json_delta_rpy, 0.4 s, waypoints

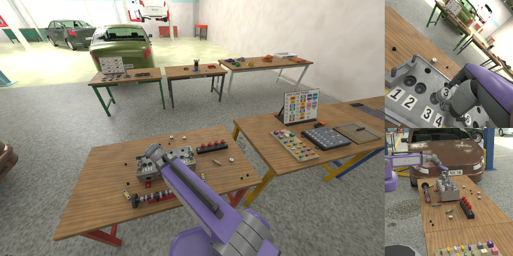R 602 262 176, 0 0 -100, 100 0 0, 8, tips 15 26 121, 15 65 123, 7 32 71, -8 29 64, -17 31 56. Base. Camera 37 152 905, 72 -18 -66, -25 -97 0

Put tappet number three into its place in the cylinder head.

{"arm": {"position": {"x": 0.2, "y": 0.7, "z": -13.8}, "rotation": {"roll": 0.2, "pitch": -0.4, "yaw": 0.1}, "grip": 0.00, "thumb": {"thumb_x": 3.8, "thumb_y": 30.1, "thumb_z": -13.0}, "index": {"index_x": 5.9, "index_y": -32.1, "index_z": -11.9}, "middle": {"middle_x": -0.1, "middle_y": -0.2, "middle_z": 0.3}, "ring": {"ring_x": -0.3, "ring_y": 0.3, "ring_z": -1.2}, "little": {"little_x": 0.6, "little_y": 0.0, "little_z": 0.6}}, "base": {"forward": 0.2, "left": -0.1, "turn_left": 0.0}}
